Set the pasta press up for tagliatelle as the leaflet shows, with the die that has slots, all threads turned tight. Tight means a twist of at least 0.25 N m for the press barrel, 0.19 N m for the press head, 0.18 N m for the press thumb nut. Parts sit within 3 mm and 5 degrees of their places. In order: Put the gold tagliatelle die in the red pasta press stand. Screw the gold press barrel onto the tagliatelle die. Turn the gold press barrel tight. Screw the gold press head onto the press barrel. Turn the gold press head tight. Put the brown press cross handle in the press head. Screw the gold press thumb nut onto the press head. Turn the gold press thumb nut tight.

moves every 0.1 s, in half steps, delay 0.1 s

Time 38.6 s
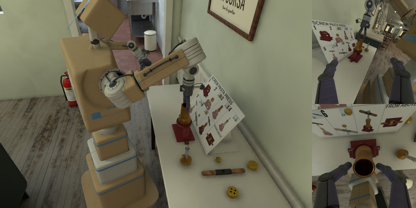C537 R543667472500600500512500401060t500461646i500538647e532571424 L495655549544518412418467453126t500575646i500426647e408629597

R498498496500396498500
R498498496500394500500e502506504
R498498498500394500500
R498500498500406500500
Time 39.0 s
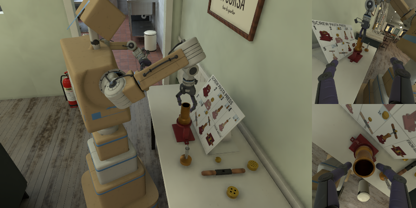C537 R543667472500600500580500440060t500461646i500538647e532570424 L495655549544518412418467453126t500575646i500426647e408629597

R498498496500422500500
R498496496500444500500
R500498496502476500500
R500498498502494500500
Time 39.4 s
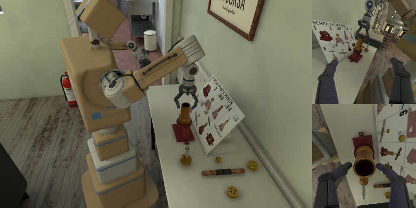C537 R543668472500600500600500495060t500461646i500538647e530568425 L495655549544518412418467453126t500575646i500426647e408629597

hold
hold
Rt500505500i500495500
hold
Rt500505500i500495500
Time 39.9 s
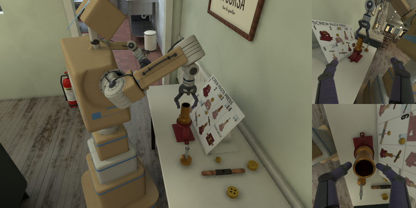C537 R543668472500600500600500498059t500462646i500537647e531568424 L495655549544518412418467453126t500575646i500426647e408629597

Rt500505500i500495500
Rt500505500i500495500
Rt500501500i500499500
Rt500508498i500486497
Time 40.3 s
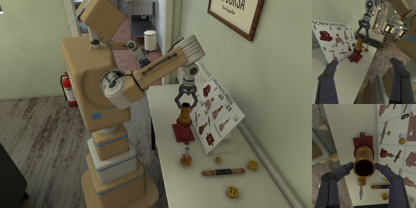C537 R543668472500600500600500498046t500469646i500531647e531568424 L495655549544518412418467453126t500575646i500426647e408629597

Rt500517495i500473491
Rt500525492i500464486
Rt500524492
R498496498500518500500t500525492i500464486
R498496498500548500500
R498498498500574500500
